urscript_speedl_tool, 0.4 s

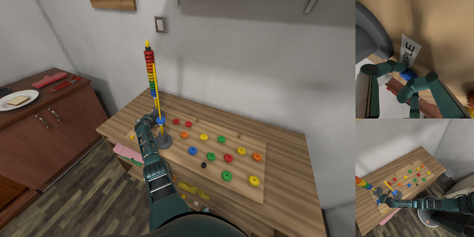R -218 668 618, -35 78 52, -59 24 -77, 47, tips 0 -30 142, -19 -11 99, -38 22 153. Base. Head 23 45. Camera 682, 0 70 71, 100 0 0

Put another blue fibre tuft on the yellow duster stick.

speedl(in_tool([-0.055, -0.023, -0.076, 0.00, 0.00, 0.00]), a=5)
rq_move(198)
set_thumb([0.000, 0.000, 0.000])
set_index([0.000, 0.000, 0.000])
set_middle([0.000, 0.000, 0.000])
set_base([0.000, 0.000, 0.000])
set_head([0.00, 0.00])
